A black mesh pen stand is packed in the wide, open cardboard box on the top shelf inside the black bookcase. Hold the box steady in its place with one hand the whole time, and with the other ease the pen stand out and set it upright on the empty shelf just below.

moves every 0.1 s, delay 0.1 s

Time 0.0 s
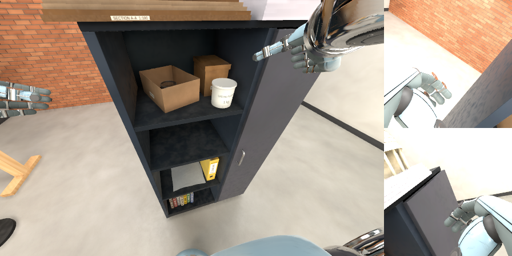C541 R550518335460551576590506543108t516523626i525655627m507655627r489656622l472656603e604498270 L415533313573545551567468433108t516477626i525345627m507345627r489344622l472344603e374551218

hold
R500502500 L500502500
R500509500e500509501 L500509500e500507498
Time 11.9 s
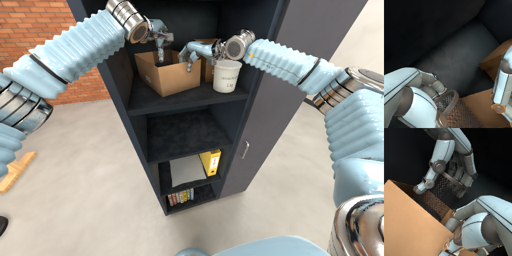C541 R492544399473592528435461565000t517577624i524594626m506594626r489592622l473595605e584534314 L467528403502591542495543410083t516463628i525364628m506363627r489368622l473366607e420529294

L501480487502499499500
L501475481503498500500
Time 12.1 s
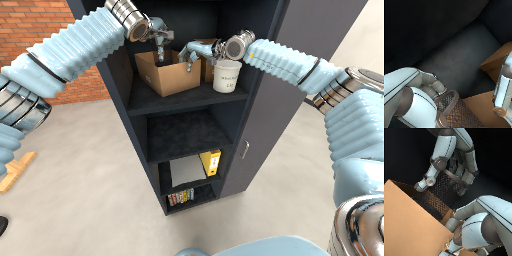C541 R492544399473592528435461565000t517577624i524594626m506594626r489592622l473595605e584534314 L467525402502590543496543410083t516463628i525364628m506363627r489368622l473366607e419529294

L502476476
L506481471500499500500
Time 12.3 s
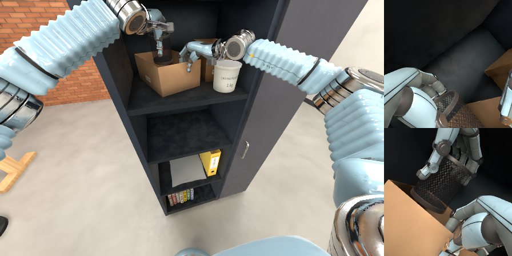C541 R492544399472592528435461565000t517577624i524594626m506594626r489592622l473595605e584534314 L468520398501589545498545411083t516463628i525364628m506363627r489368622l473366607e418527293

L509487467499499500500
L512494465498500500500e491493494
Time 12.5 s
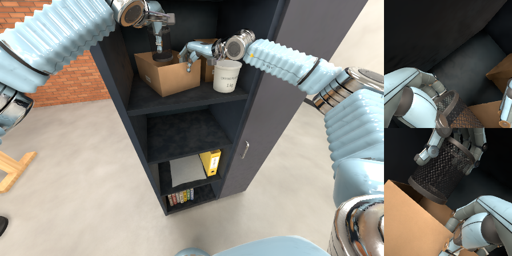C541 R492544399472592528435461565000t517577624i524594626m506594626r489592622l473595605e584534314 L469516391501589545498545411083t516463628i525364628m506363627r489368622l473366607e416525292

L514499465e491495494
L514503466498501500500e494497496
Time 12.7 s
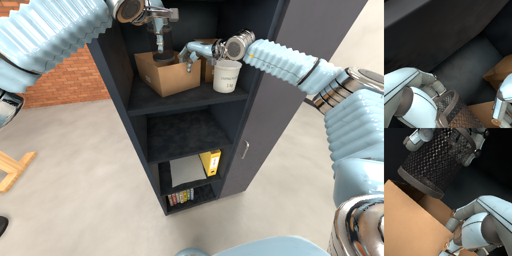C541 R492544399472592528435461565000t517577624i524594626m506594626r489592622l473595605e584534314 L472515383501589545498545411083t516463628i525364628m506363627r489368622l473366607e414524290

Ri499495498 L515507467497502500500e495500497
L515513467e496502498
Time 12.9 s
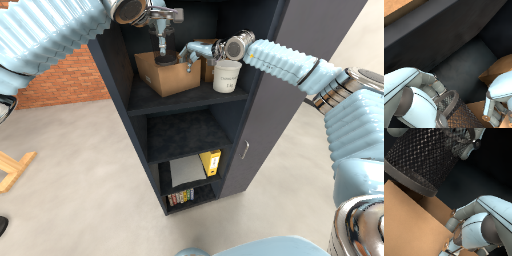C541 R492544399472592528435461565000t517577624i524594626m506594626r489592622l473595605e584534314 L475516376502590544498544410083t516463628i525364628m506363627r489368622l473366607e412524289

L514519468498502500500e495506498
L514528468497502500500e495512499
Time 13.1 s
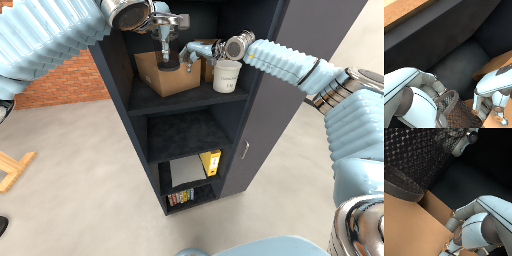C541 R492544399472592528435461565000t517577624i524594626m506594626r489592622l473595605e584534314 L479520369502590543497543410083t516463628i525364628m506363627r489368622l473366607e411524289

L514537468497502500500e496517500
L513543470497502500500e496520500
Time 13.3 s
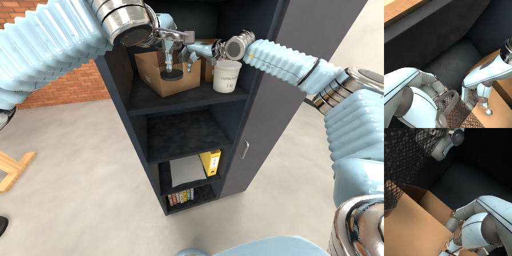C541 R492544399473592528435461565000t517577624i524594626m506594626r489592622l473595605e584534314 L482526362503591542496542409083t516463628i525364628m506363627r489368622l473366607e410527289

L511546473498502500500e497523500
L510546477498502500500e499526500
